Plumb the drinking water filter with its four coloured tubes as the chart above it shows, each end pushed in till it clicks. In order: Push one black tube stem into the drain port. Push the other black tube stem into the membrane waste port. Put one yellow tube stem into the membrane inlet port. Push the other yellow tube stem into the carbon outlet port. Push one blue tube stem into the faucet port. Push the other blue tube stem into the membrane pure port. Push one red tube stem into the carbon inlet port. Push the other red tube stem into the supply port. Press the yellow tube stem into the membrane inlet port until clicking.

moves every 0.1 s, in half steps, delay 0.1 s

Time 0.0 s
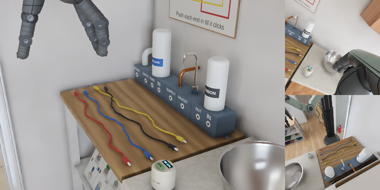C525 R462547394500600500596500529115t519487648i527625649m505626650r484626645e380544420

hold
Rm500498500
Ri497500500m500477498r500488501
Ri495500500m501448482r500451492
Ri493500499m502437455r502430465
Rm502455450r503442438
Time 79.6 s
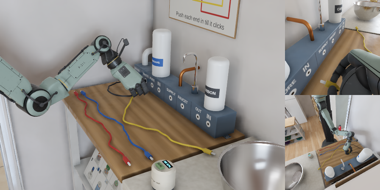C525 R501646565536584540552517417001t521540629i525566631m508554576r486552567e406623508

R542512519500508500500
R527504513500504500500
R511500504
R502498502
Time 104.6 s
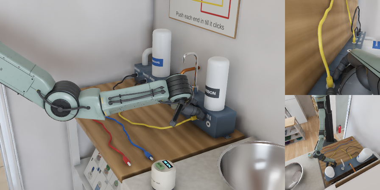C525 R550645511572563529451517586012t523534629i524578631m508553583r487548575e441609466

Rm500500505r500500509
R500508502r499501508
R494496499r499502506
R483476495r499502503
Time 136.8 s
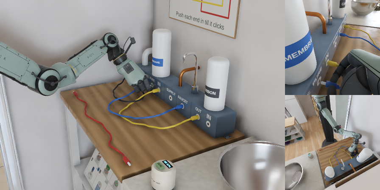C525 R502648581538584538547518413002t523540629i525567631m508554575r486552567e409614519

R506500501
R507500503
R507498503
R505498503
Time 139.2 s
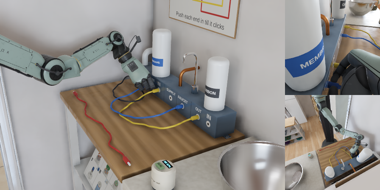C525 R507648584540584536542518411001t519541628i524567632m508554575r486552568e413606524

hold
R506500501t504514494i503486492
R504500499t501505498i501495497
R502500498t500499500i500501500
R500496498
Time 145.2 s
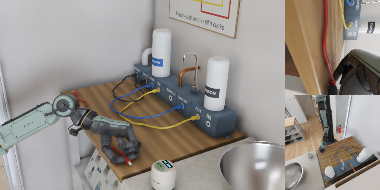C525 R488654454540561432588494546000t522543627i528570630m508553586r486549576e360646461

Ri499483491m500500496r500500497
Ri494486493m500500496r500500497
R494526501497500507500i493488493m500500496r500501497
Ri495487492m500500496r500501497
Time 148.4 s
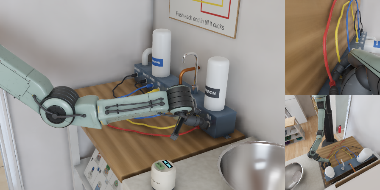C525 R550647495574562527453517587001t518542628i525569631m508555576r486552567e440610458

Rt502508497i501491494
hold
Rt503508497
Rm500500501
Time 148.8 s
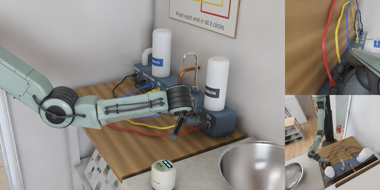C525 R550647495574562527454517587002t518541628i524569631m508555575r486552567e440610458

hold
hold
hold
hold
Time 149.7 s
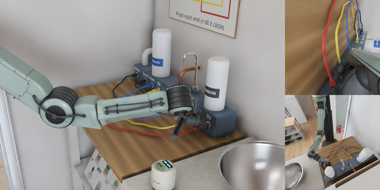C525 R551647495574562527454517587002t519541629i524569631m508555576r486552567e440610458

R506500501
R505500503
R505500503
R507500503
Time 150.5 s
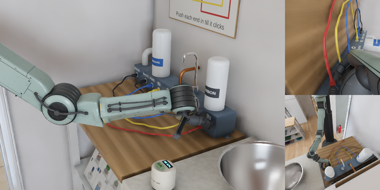C525 R552646494574562527454517587002t519541628i524569631m508555576r486552567e442607458

Rt501515493i503484491
Rt502517492i502484490
R505500503t502518491i503482489
hold
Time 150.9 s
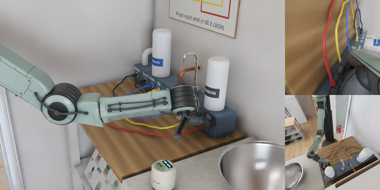C525 R552646494574562527454517587002t518541628i524569631m508555576r486552567e442607458

R500500500
R491500496
R489500494t502517492
Rt502513494i502486492r500501499
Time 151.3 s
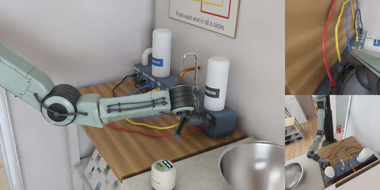C525 R552646494574562527454517587001t517541628i525569631m508555576r486552567e441608458

Rt503508497i501491495m500500499
Rt504508497i502491495
hold
hold
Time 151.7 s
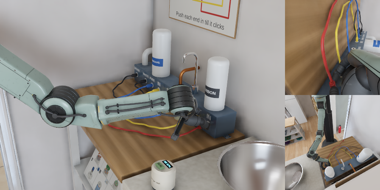C525 R551646494574562527454517587002t517541629i524569631m508555575r486552567e440609458

hold
hold
hold
hold
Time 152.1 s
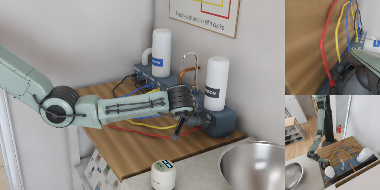C525 R551646494574562527454517587002t518541629i525569631m508555575r486552567e440609458

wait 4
R498500502
R499500504
R501502504
R502500502
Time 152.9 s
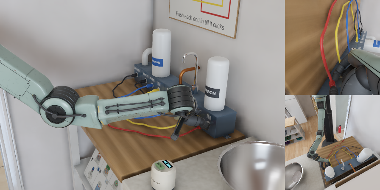C525 R551646494574562527454517587002t518541629i525569631m508555575r486552567e440609458

R505500503
R507500503
R507500503
R505498503
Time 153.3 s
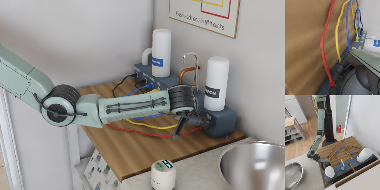C525 R552647495574562527454517587002t518541629i525569631m508555575r486552567e441608458

R505498503t502510495m500499501r500499501
Rt502512494i502489493
Rt502513493i503487492m500500501
Rt502515493i503485491
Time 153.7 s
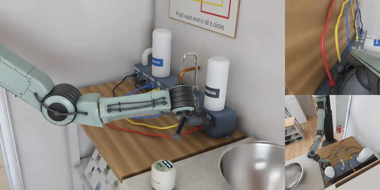C525 R552646495574562527454517587001t519541628i525569631m508554576r486552567e441608458

Rt502516492
Rt502511495i499490494m500500499r500501499
Rt502509496i498492495
R500498500498502500500t503508497i499492496
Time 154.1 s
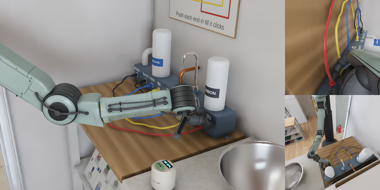C525 R553647495574562527454517587001t517542628i527568631m508554576r486552567e442607458

R500496502498506502500t503510496i501489494
R505496505498508502500t503512494i503487492m500500501r500499501
R514498508t503514493i503485491
R518498509500502500500t503516492i502484490
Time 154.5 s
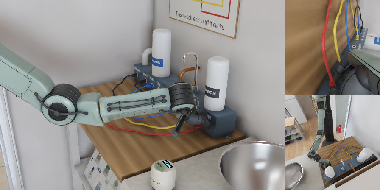C525 R553646496574563524456518588001t518541628i526569631m508554575r486552567e441608459

R518500511t503517491i499485491
R519500513t503518491i497486492
R522496510t507518491i502482490
R520496508
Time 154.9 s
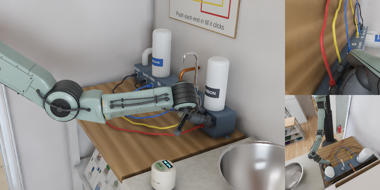C525 R555646497574564523457517589001t519542628i524569631m508554576r486552567e444604460

hold
R511504502
R506506501
R504506499
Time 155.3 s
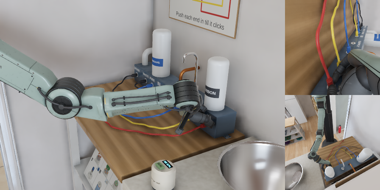C525 R556645498574563524457517589001t523542628i524569631m508554576r486551567e444604460

hold
R504506499
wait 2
Rt501510495i502490495
Rt500501500i500499500
R502506500t500499500i500501500
hold
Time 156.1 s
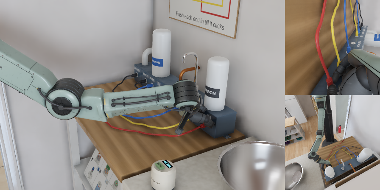C525 R556645498574563523457517589001t523542628i524569631m508554576r486551567e444604460

Rt500498500i500501500
Rt500498500i500502500
Rt500495500i499505500
Ri499508500m500499506r500497504
Ri499508500m500499507r500496506
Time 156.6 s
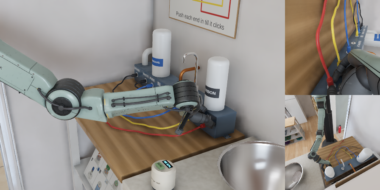C525 R556646497574563523457517589005t522539628i524571631m508554576r486552568e444604460

Ri499507500m500500507r500499509
R496506501500500500500m500500507r500499508
R488508500500498500500m500499506r500500508
R477512496500496500500i500501500r500500509
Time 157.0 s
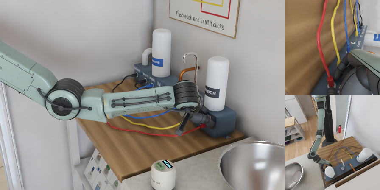C525 R556645497574563524457517589011t522536628i523579630m508553585r486548576e444605460

R466514490500494498500m500500502r500501503
R468510490500494498500t500501500i500500501r500501499
R485504495i500498500r500500496
Ri500497500
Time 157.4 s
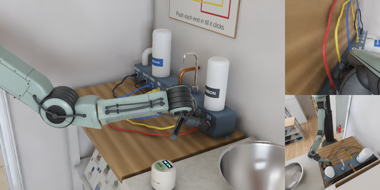C525 R550647495574562527454517587011t523536628i523579631m508553589r486549581e439611458

Rr500500499
hold
hold
hold
hold
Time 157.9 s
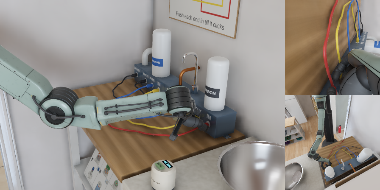C525 R550648495574562527454517587009t523537628i523577630m508553589r486548580e439611458

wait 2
Rt500498500
Rt500502500i501496500
Rt500503500i501495500
Rt500504500i501495500
Ri500495500
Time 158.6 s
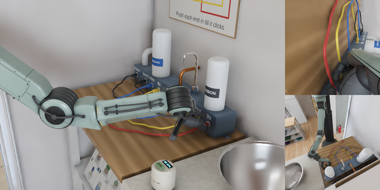C525 R550648495574562527454517587005t523538629i524573631m508553589r486548580e439611458

Rt500502500i500495500
Ri500495500
Rt500498500i501495500
Ri501495500
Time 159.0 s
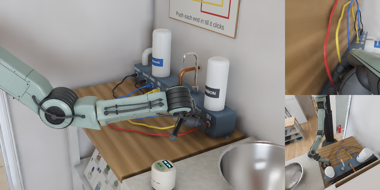C525 R550648495574562527454517587000t523541629i525567631m508553589r486548580e439611458

Ri501495499
Ri501495499
Ri500495499
Rt500509497i501494496m500500499r500500498
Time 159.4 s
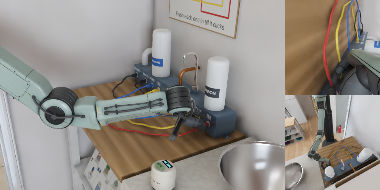C525 R550648495574562527454517587000t523538629i525562631m508553589r486548580e439611458

Rt501517493i502488492m500500496r500500496
Rt501519492i503486491
Rt502519491i503485490m500500496r500500496
R500502502t502520490i503484489m500500496r500500497
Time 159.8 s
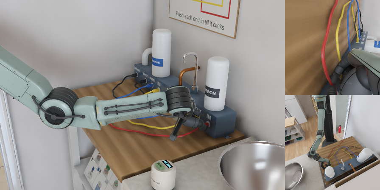C525 R550648495574562527454517587000t522540629i526562631m508553585r486548576e439611458

Ri503483488m500500496r500500497
R503498504t502520489i504483488m500500496r500501497
R505498505m500500496r500501497
R510498508t502520490m500500496r500501497
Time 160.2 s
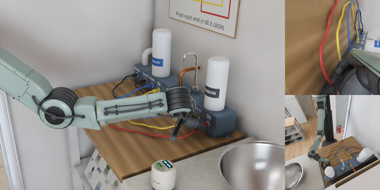C525 R550648495574562527454517587000t523541629i526561630m508553580r486549572e439611458

R514496510500498498500r500501497
R519494513m500501498
R523494514t501516493i503486492r500502498
R523496516t500514494i502488493m500501500r500501500
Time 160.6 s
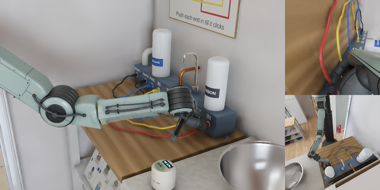C525 R551648495573562527454517587000t524542627i526561629m508554576r486551568e441608459

R521496514t500513496i502490495m500500501r500500501
Rt500513496i502489495m500499502
R514496512
R510494508t500514495i502488494m500500501r500500501
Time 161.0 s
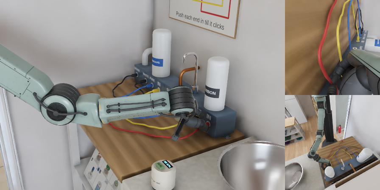C525 R552648495574562527454517587000t524542627i526561629m508553578r486551569e441608459

R507496507
Rt501515494i503487493
Rt500514494i502488493
R510496508t500511496i502490495
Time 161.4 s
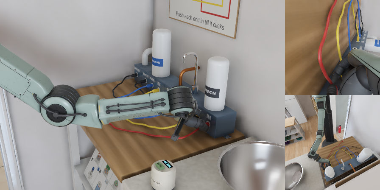C525 R551648495574562527454517587000t524542628i525561629m508553578r486551570e441609459

Rt499509498i501493497m500500501r500499501
R507496507t499507498i501496498m500500502r500499502
R503496504t499501500i500505500m500498504r500499505
R500496502t498495501i498514501m500500504r500498508
R498498502t499493501i498514500m499500508r500499507
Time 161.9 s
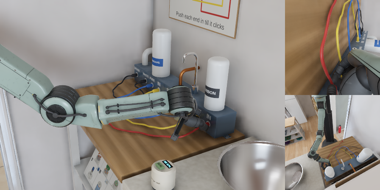C525 R551647495574562527454517587000t524542628i525565630m508552582r487549574e440609459

R491486498t498492501i498512500m499500507
R482464491t498493501i499505500m500500503r500500502
R472454489500500502500t500498500m500500502
R464456494501502504500t500501500
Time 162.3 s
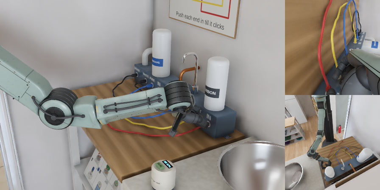C525 R548642495574562527454518587014t522533629i523579630m508552588r487548580e439611458

R451468509504510511500i500499500
R434480527509520525500
R416488540511526537500
R403490549512530541500
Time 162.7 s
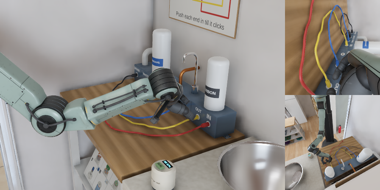C525 R536636497568570522462508592012t522534629i523578630m508552589r487548580e432618459

R398492552514530542500
R397494550514530544500
R397494548514532544500
R397494550514532542500
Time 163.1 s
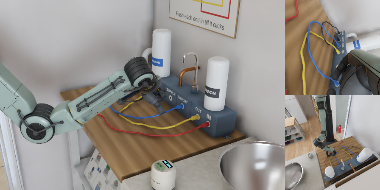C525 R512635507547587516485490598012t522535629i523578630m508552589r487548580e421627464

R397494550514530542500
R397494548514530544500
R397494548514532544500
R399496547514532544500
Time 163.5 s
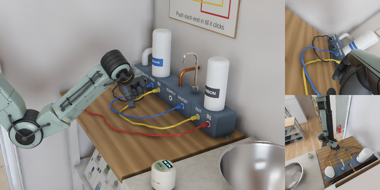C525 R486633519519597517518480596012t522535629i523578630m508552589r487548580e407635468

R399496545514530544500
R399496545514530544500
R399496545512530543500
R398498543512532543500
